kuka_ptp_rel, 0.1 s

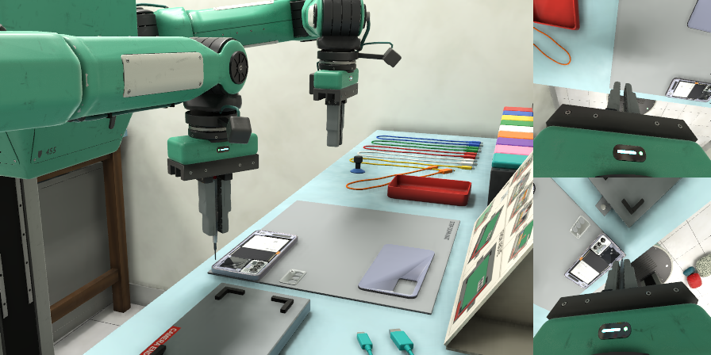R joints 90 40 -92 124 -92 89 -64, 454 -126 70, 0 0 -100, -53 -85 0, 8. L joints 100 47 -95 114 98 -90 66, 521 198 132, -1 0 -100, -1 -100 0, 8. Torso joints 534. Base. Camera 807 -786 337, -38 89 -26, 92 39 0

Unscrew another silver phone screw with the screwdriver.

R: PTP_REL {A1 -0.24, A2 0.18, A3 0.17, A4 0.18, A5 -0.24, A6 -0.13, A7 12.61}
R: GRIP(0.0)
L: PTP_REL {A1 -0.08, A2 0.01, A3 -0.05, A4 0.03, A5 -0.09, A6 0.08, A7 0.01}
L: GRIP(9.2)
SET_torso({t1 0.9})
